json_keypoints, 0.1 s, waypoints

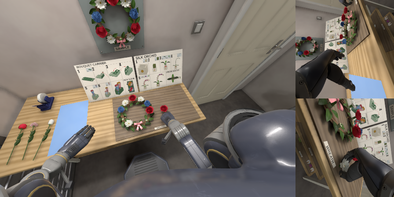R 330 -229 29, 19 -40 -90, 90 43 0, 26, tips 15 26 124, 24 68 125, 6 66 125, -10 41 61, -21 40 55. L 324 290 135, 64 24 -73, -44 89 -9, 96, tips 15 12 123, 21 -106 124, 4 -106 125, -13 -107 122, -28 -104 102. Base. Head -15 55. Camera 100 -19 708, 55 -15 -82, -26 -97 0
{"right": {"points": [307.4, -181.8, 137.2, 308.9, -239.3, 29.3, 350.8, -219.5, 29.3], "thumb": [15.3, 25.6, 124.0], "index": [23.9, 67.9, 124.8], "middle": [6.2, 65.9, 125.0], "ring": [-9.7, 41.2, 61.2], "little": [-21.0, 40.2, 55.3]}, "left": {"points": [246.3, 261.6, 222.1, 298.0, 342.2, 129.4, 349.1, 238.6, 140.4], "thumb": [15.1, 12.0, 123.1], "index": [21.1, -105.7, 124.2], "middle": [4.0, -106.2, 125.3], "ring": [-12.5, -106.9, 121.5], "little": [-28.1, -104.4, 102.2]}, "base": [0.0, 0.0, 0.000], "head": [-0.263, 0.960]}

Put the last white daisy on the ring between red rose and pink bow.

{"right": {"points": [307.6, -181.9, 137.1, 310.7, -238.6, 29.2, 349.2, -220.4, 29.2], "thumb": [14.3, 28.6, 124.0], "index": [23.9, 67.0, 124.8], "middle": [6.4, 65.3, 124.1], "ring": [-9.8, 41.4, 61.6], "little": [-20.7, 40.2, 55.2]}, "left": {"points": [248.0, 261.9, 222.5, 298.6, 342.8, 129.4, 349.9, 239.3, 139.6]}, "base": [0.1, 0.1, 0.000]}
